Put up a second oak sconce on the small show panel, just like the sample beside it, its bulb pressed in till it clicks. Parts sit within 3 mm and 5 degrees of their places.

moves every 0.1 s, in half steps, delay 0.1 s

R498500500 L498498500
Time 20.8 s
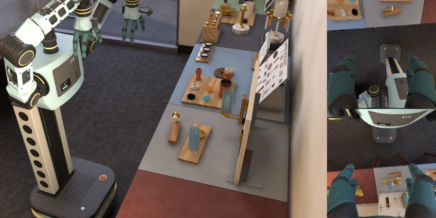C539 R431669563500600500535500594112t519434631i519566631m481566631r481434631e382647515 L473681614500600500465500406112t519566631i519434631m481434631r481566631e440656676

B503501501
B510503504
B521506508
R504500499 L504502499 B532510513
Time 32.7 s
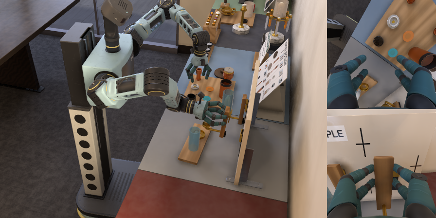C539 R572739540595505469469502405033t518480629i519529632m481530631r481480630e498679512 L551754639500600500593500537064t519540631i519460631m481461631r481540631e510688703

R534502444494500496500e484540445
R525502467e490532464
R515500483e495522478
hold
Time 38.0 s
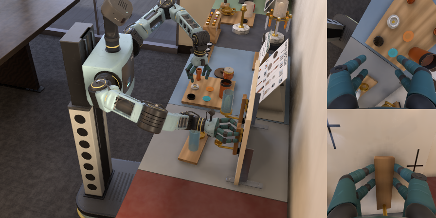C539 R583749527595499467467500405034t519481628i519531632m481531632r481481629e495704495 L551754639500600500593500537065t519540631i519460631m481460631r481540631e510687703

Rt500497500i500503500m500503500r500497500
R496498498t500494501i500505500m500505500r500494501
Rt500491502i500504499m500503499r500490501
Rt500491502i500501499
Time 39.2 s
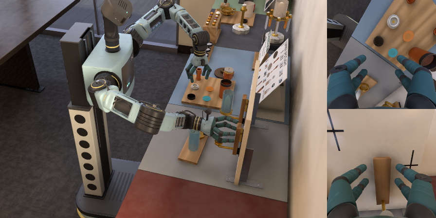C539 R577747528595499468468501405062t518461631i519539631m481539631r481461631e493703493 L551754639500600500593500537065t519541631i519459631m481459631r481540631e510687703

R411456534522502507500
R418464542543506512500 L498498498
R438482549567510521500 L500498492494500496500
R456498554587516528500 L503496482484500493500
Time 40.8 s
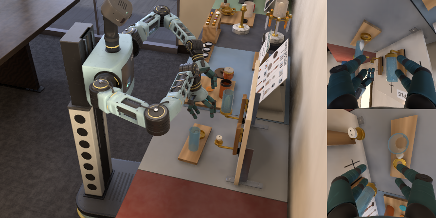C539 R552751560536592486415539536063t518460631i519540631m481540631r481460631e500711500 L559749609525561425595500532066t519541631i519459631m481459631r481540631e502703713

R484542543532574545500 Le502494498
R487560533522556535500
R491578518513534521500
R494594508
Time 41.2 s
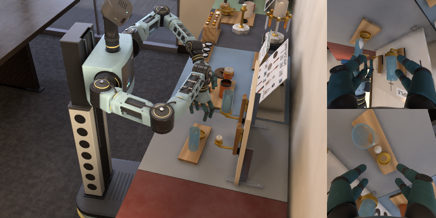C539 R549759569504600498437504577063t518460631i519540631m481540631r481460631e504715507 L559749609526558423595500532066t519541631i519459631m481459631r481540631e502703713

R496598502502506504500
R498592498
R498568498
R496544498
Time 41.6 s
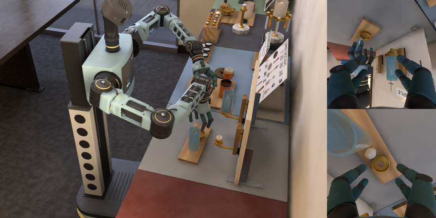C539 R549775570500600499440501580063t518460631i519540631m481540631r481460631e504723509 L559749609526558423595500532066t519541631i519459631m481459631r481540631e502703713

R498522498
hold
R498502498
hold
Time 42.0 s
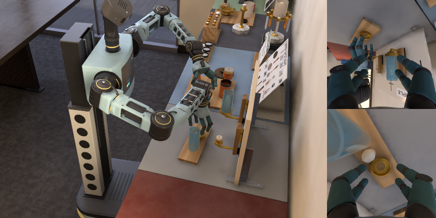C539 R549779570500600499440501580063t518460631i519540631m481540631r481460631e503725509 L559749609526558423595500532066t519541631i519459631m481459631r481540631e502703713

hold
R498504498
R498514498t500505500i500495500m500495500r500505500
R500530498502502500500
R502544496502504500500
R502550496t500506499i500490499m500491499r500509499
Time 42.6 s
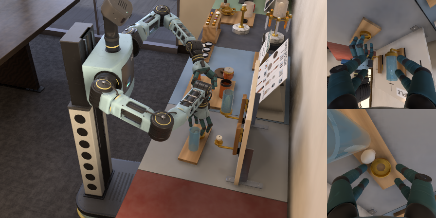C539 R549781570500600499440501580057t518464631i519537631m481537631r481463631e503726509 L559749609526558423595500532066t519541631i519459631m481459631r481540631e502703713

R500546496502504500500t500501500i500499500m500499500r500501500
R500534498
R498520498
hold
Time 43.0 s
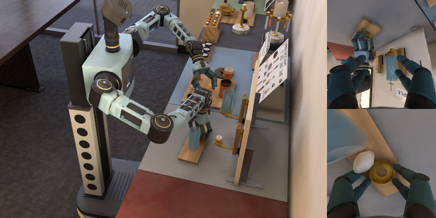C539 R550788569500600500442500582050t518467631i519533631m481533631r481467631e502729509 L559749609526558423595500532066t519541631i519459631m481459631r481540631e502703713

Rr500499500
hold
Rt500505500i500495500m500495500r500505500
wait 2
Rt500505500i500495500m500495500r500505500
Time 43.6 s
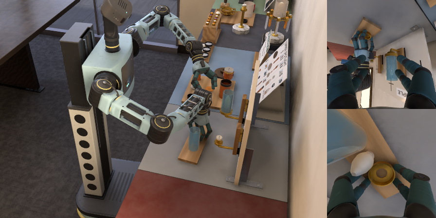C539 R550789569500600500442500582048t518468631i519533631m481533631r481468631e502730509 L559749609526558423595500532066t519541631i519459631m481459631r481540631e502703713

Rt500505500i500500499m500495500r500505500
Rm500495500r500505500
Rt500504499i500493499m500493499r500507499
Rt500515496i500476494m500476493r500522494
Rt500524492i500462487m500462485r500536486
Rt500526491i500460483m500460482r500540482
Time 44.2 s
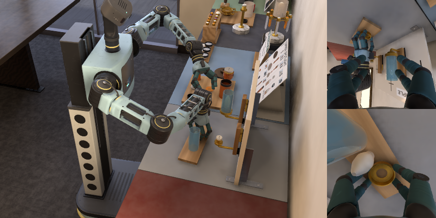C539 R550789569501600500442500582043t518471631i519530631m481530631r481470631e502730509 L559749609526558423595500532066t519541631i519459631m481459631r481540631e502703713

Ri500462483
Rt499525491
hold
Rr500537483
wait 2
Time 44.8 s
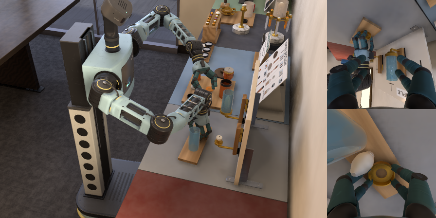C539 R550789569500600501442500582039t520472630i519527630m481528631r481473630e502730509 L559749609526558423595500532066t519541631i519459631m481459631r481540631e502703713

R498494500
R498482500
R498452500
R498422498
R498394498i500465484r500535484
R498380496e512446497
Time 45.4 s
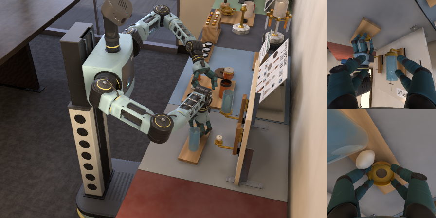C539 R550784569500600501442500582038t520472630i519526630m481528631r481474630e502728509 L559749609526558423595500532066t519541631i519459631m481459631r481540631e502703713

R502376490500504500500e510442496
R505382476500510500500
R514398443500522500500
R520418409500536500500
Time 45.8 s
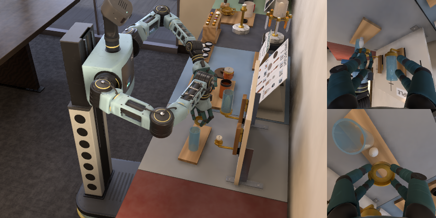C539 R550767568501600501443500582037t520472630i519526630m481528631r481475630e503719507 L559749609526558423595500532066t519541631i519459631m481459631r481540631e502703713

R529438375500550502500
R534452354498558502500i501467485m501462482r501533485
R537460348498560502500 L496500492
R538468356498558500500 L493500482
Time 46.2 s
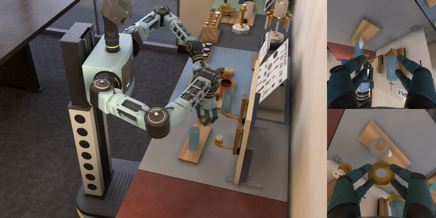C539 R554753551500600501465499594036t520472630i519525630m481528631r481476630e499715500 L559749609526558423595500532066t519541631i519459631m481459631r481540631e502703713

R539482386498548500500 L486502459
R541500420498536500500 L479504433498502500500
R538516460498522500500 L472506405
R536524490i501468485m501462482r501532485 L467508387e577470427
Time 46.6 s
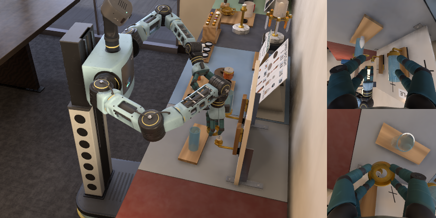C539 R559749532500600500491500600036t520472630i519524630m481528631r481476630e495713495 L558749605526558423595500532066t519541631i519459631m481459631r481540631e505701711

R526522505i501468485m501462482r501532485 L463508378e582486412
R516516507i501468485m501462482r501532485 L460510372e582506406
R506508506i501468485m501462482r501532485 L458508370e578522403
R500502504500500498500i501468485m501462482r501532485 L460508370e572534399
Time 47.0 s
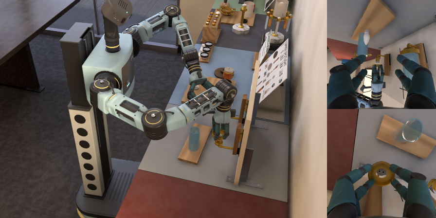C539 R566753530499600500498500600036t520472630i519524630m481528631r481476630e498713498 L552751585525559423595500531066t519541631i519459631m481459631r481540631e518697698

R498500502i501468485m501462482r501532485 L460506370e563534393
Ri501468485m501462482r501532485e500494500 L462508374e555540386
Ri502468485m501462482r502532485 L465506379e545532388
Ri502468485m502462482r502532485 L467506393e534532398
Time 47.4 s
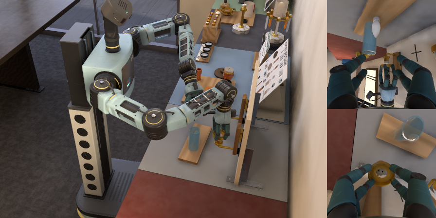C539 R566754530500600500498500600036t520472630i519524630m481528631r481476630e498714498 L546753564525559423595500531066t519541631i519459631m481459631r481540631e528702681

Ri502468485m502462482r502532485 L474504419e521520421
Ri502468485m502462482r502532485 L482502447
Ri502468485m502462482r502532485 L491500474
Ri502468485m502462482r502532485 L496498490
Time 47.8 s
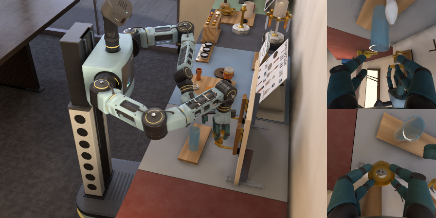C539 R566754530500600500498500600036t520472630i519524630m481528631r481476630e498713498 L542754550525558423595501531066t519541631i519459631m481459631r481540631e533706666

Ri502468485m502462482r502532485
Ri502468485m502462482r502532485
Ri502468485m502462482r502532485
Ri502468485m502462482r502532485
Ri502468485m502462482r502532485
Ri502468486m502462482r502532486
Ri502468486m502462482r502532486
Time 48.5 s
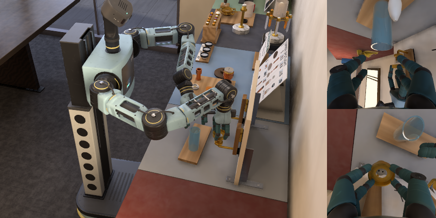C539 R566754530500600500498500600036t520472630i519524630m481528631r481476630e498713498 L541754548525558422595500531066t519541631i519459631m481459631r481540631e533706665

Ri502468486m502462482r502532486
Ri502468486m502462482r502532486
Ri502468485m502462482r502532485
Ri502468486m502462482r502532485 L498500504
Ri502468486m502462482r502531485
Ri502468486m502462482r502531486
Ri502468486m502462482r502531486
Ri503468486m502462482r503531486
Ri503468486m502462482r503531486
Ri503468486m503462482r503531486
R498500500i503468486m503462482r503531486 L498498502
R498502498i503468486m503462482r503531486
R498506498500500498500i503468486m503462482r503531486
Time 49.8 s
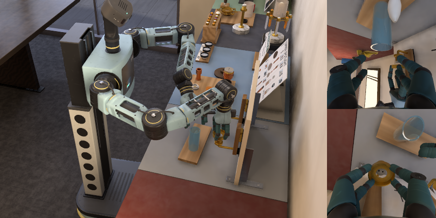C539 R566754530500600500498500600036t520472630i519524630m481528631r481476630e498713498 L541754548525558422595500531066t519541631i519459631m481459631r481540631e533706665

R496508498i503468486m503462482r503531486
R496512500i503468486m503462482r503531486
R498512500i503468486m503462482r503531486
R498514502i503468486m503462482r503531486
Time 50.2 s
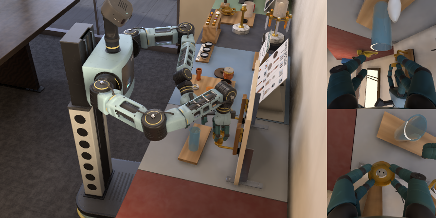C539 R566755529501600500497500600036t520472630i519524630m481528631r481476630e497714497 L541754548525558422595500531066t519541631i519459631m481459631r481540631e533706665

R498514502i503468486m503462482r503531486
R498514502i503468486m503462482r503531486
R498514500i503468486m503462482r503531486
R498514500i503468486m503462482r503531486
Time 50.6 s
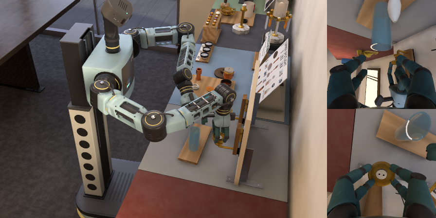C539 R566758529501600500498500600036t520472630i519524630m481528631r481476630e497715497 L542754548525558422595500531066t519541631i519459631m481459631r481540631e533706665

R498514502i503468486m503462482r503531486
R498512502i503468486m503462482r503531486
R498512502i503468486m503462482r503531486
R498512502i503468486m503462482r503531486
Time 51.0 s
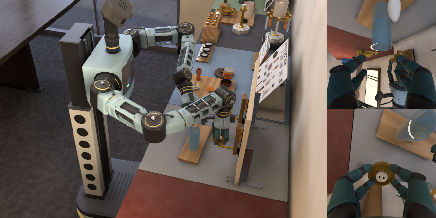C539 R566760529501600500498500600036t520472630i519524630m481528631r481476630e497716497 L541754548525558422595500531066t519541631i519459631m481459631r481540631e533706665

R498512502i503468486m503462482r503531486
Ri504468486m503462482r504531486
R498504500i504468486m503462482r504531486
R498498500i504468485m503462481r504532485
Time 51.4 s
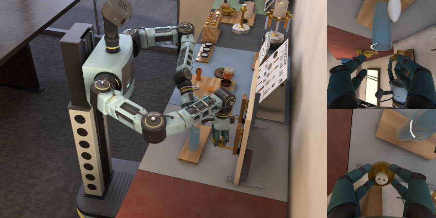C539 R566762530501600500498500600036t520472630i519525630m481528631r481476630e497717497 L541754548525558422595500531066t519541631i519459631m481459631r481540631e533706665

Ri504467485m504462481r504532485
Ri504467485m504462481r504532485
Rt498525491i504467485m504462482r504533485
Ri504467485m504462482r504533485
Ri504466485m504462482r504534485
Rt499519494i503473490m503470488r503527490
Rt500507499i501490498m501489498r501510498 L498506502
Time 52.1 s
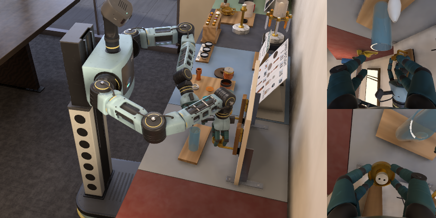C539 R566762530501600500497500600038t519472630i519526630m481528631r481474630e497717497 L541754548525558422595500531066t519541631i519459631m481459631r481540631e533706665

Rt500499500i500501500m500501500r500499500 L498516502
Rt500497500i500502500m500503500r500498500 L498538500
R498496500t499495500i500505500m500505500r500495500 L498556500t500495500i500505500m500504500r500495500
R498484500t499492500i500506500m500506500r500493500 L496570500
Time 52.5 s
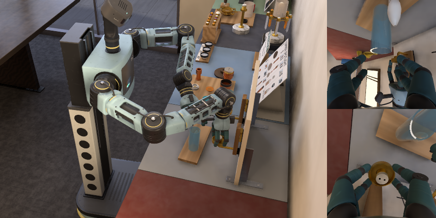C539 R566762529501600500497500600045t520470630i519531631m481531631r481470631e497717497 L541758548525558422595500531066t519541631i519459631m481459631r481540631e533708665

R498468500t499493501i500506500m500506500r500492500 L496574502t500495500i500505500m500504500e496570496
R496448494t500497501m500504500r500495500 L498568502t500495500i500505500m500505500r500495500e494566498
R491434480i500502500m500501500r500498500 L498556502i500505500m500505500r500496500
R482430447t500501500 L498538502m500505500
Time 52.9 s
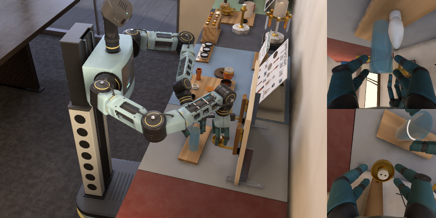C539 R566757529501600500498500600057t519463631i519536631m481536631r481464631e497715497 L541769548525558422595501531053t519534631i519465631m481464631r481535631e533719665

R472438413 L498524502t500497499i500505499m500505499r500495499e494530500
R465448385 Lt500491499i500513498m500512498r500487498
R465456377 Lt500495500i500505500m500505500r500495500
R470468397 Lt500501500i500499500m500505500r500496500
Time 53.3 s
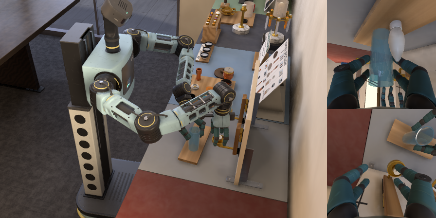C539 R562747515501600500497500600056t519464631i519537631m481536631r481464631e492711491 L541773548525558422595501531045t519530631i519470631m481471631r481528631e532724665

R479476427 Lt500496499i500506499m500505499r500495499
R486488461 Lt500489497i500517496m500515496r500485496
Lt500483496i500526493m500523493r500476493
Lt500483496i500526492m500524492r500477492
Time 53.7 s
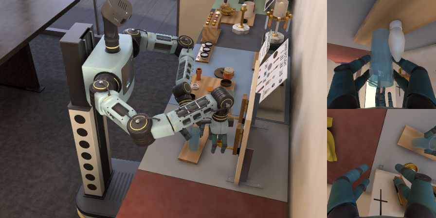C539 R558743503501600500498500600057t519464631i519537631m481536631r481464631e486710486 L541773548525558422595500531044t519529630i519470630m481473631r481526631e532724665

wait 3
Lr500479493
R500498504
hold
hold
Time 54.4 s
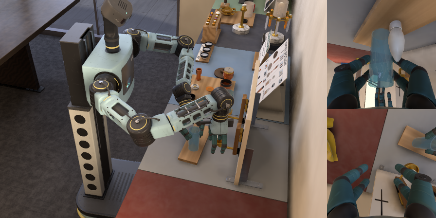C539 R558743503501600500498500600057t519464631i519537631m481536631r481464631e486710486 L541773548525558423595500531043t519529630i519470630m481473630r481525630e532724665

hold
hold
L498494500
L498484498
R496500504 L496460498
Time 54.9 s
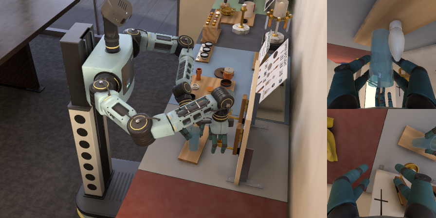C539 R558743503501600500498500600057t519464631i519537631m481536631r481464631e486710486 L541773548525558423595500531043t519529630i519470630m481474630r481525630e532724665

R494500510500496500500t500506500i500494500m500494500r500506500 L496432498i500526492m500521493e508454498
R489506530500482500500t500512500i500488500m500488500r500512500e502502500 L496406504500500500500
R482512557500466500500t500512500i500488500m500488500r500512500 L499392516
R474524593500444500500t500507500i500489500m500489500r500511500 L500402546
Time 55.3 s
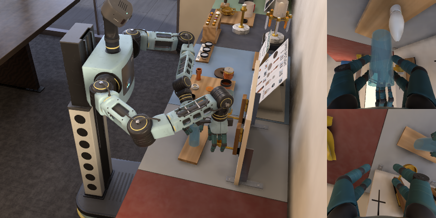C539 R558744505501600500493500600042t519472631i519530631m481530631r481470631e486711486 L541763548525558423595500531043t519529630i519470630m481475630r481524630e533719665

R465534626500424502500t500507499i500490498m500490498r500510498 L501424580
R460540648500410502500t500503500i500496500m500496500r500504500 L505456616e465466614
R457540660500404502500t500508498i500489497m500489497r500511497 L508478640e446474636
R455542662500402502500t500515495i500478492m500478492r500522492e540518540 L508492650e430478637
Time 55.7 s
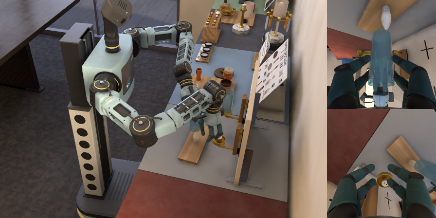C539 R554748521501600500459501591026t519479631i519521630m481520630r481480630e488713487 L542751558525558423595500531042t519529630i519470630m481475630r481524630e531709676

R457544658502402502500t500499501i500501501m500502501r500498501e544518548 L506498644e420482630
R460550644502410502500e542514548 L503498618
R465560622502424502500t500491503e538524548 L502500586
R474570585502446500500i500507502 L500500550m500519494
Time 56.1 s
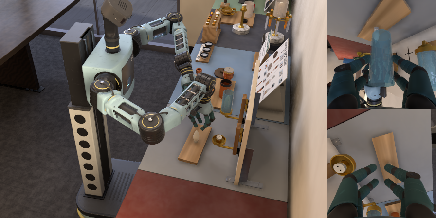C539 R547757550500600499415500553019t519481631i519516630m481517630r481483630e495716494 L543750583525558422595500531042t519529630i519470630m481475630r481524630e519706698

R484572549502468500500 L501500524
R491560522
R496542508
R496522502
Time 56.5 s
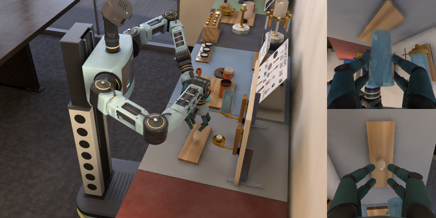C539 R545768558499600499407500536025t519479631i519521631m481521631r481479631e498721499 L544751587525558422595500531042t519529630i519470630m481475630r481524630e514706703

hold
hold
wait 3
R498498498 L498498498
R498498496
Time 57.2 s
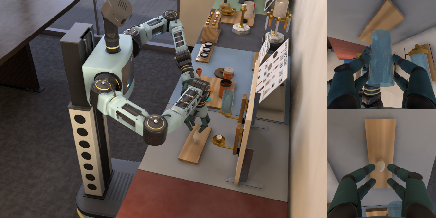C539 R545770558500600500407500536026t519479631i519521631m481521631r481479631e498722499 L544751587525558423595500531042t519529630i519470630m481475630r481524630e514706703

L498498496
L496500498
L496500498
hold
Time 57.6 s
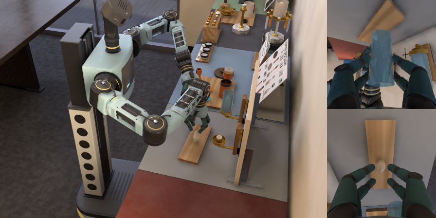C539 R545770558500600500407500536026t519479631i519521631m481521631r481479631e497722498 L544751587525558423595500531042t519529630i519470630m481475630r481524630e514706703

hold
R498506500
R500516500t500505500i500495500m500495500r500505500
R500534500
R500548500t500505500i500495500m500495500r500505500
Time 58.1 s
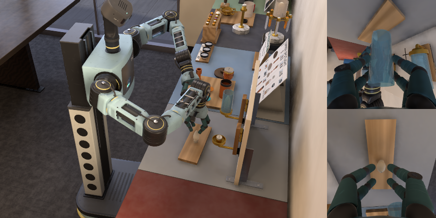C539 R545771558500600500407500536022t519481631i519519631m481519631r481481631e497722499 L544751587525558423595500531042t519529630i519470630m481475630r481524630e514706703

R498554500t500505500i500495500m500495500r500505500
R498550500t500501500i500499500m500499500r500501500
R498536500t500508497i500488496m500488496r500512496
R498524498t500502500i500498500m500497500r500503500
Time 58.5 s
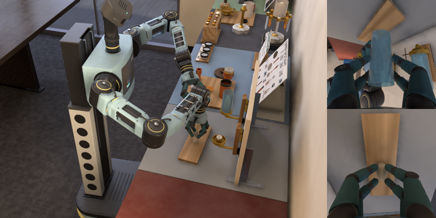C539 R545779558499600500407500536013t519486631i519514631m481515631r481485631e497726499 L544751587525558423595500531042t519529630i519470630m481475630r481524630e514706703

Rt500507497i500489496m500489496r500511496
Rt500498501i500502501m500502501r500497501
R498500500i500503501m500503501r500497501
Rt500501502i500500502m500500502r500500502
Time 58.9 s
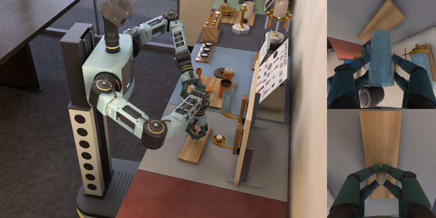C539 R545782558500600500407500536002t519490630i519508629m481508629r481491629e496727499 L544751587525558423595500531042t519529630i519470630m481475630r481524630e514706703

hold
Rt500504501i500497501m500497501r500503501
Rt500505500i500495500m500495500r500505500
Rt500502499i500498499m500498499r500502499
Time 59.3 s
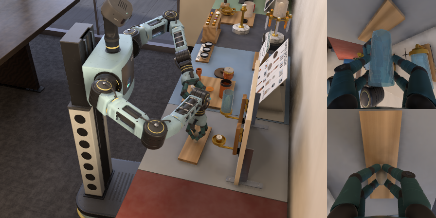C539 R545782558500600500407500536002t519491632i519509632m481509631r481491631e496727499 L544751587525558423595500531042t519529630i519470630m481475630r481524630e514706703

Rt500513494i500481491m500481491r500518491
Rt500523486i500467478m500467478r500533478
Rt499525484i500464473m500464473r500536474
Rt499520488i500470480m500471480r500529480
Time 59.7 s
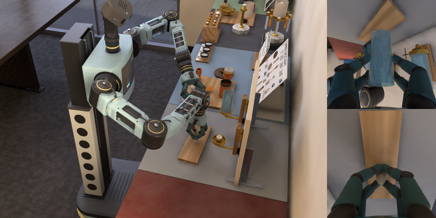C539 R545782558500600500407500536000t519495630i519505631m481505630r481494630e496727499 L544751587525558423595500531042t519529630i519470630m481475630r481524630e514706703

Rt499519489
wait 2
R498494500
R498484500
R498460500
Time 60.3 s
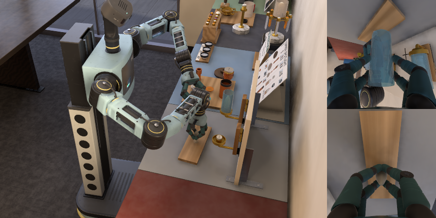C539 R545781558500600500407500536000t519496630i519505631m481505630r481495630e496727499 L544751587525558423595500531042t519529630i519470630m481475630r481524630e514706703

R498432500500498498500
R498396500496498498500
R500366500494500498500t500520488i500469478m500470479r500531479
R498344500492500498500t500523486i500466474m500466475r500534475e518412509
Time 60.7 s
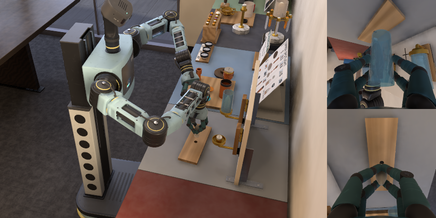C539 R545770558501600499406501535000t519496630i519505631m481505630r481495630e497723499 L544751587525558423595500531042t519529630i519470630m481475630r481524630e514706703

R498334502492500498500t499525483i500463469m500464470r500537470e517382515
R498332506490500498500t499526482i500462467m500462468r500538468e509358520
R497338516490500498500e503352534
R498360546490500496500e507362558
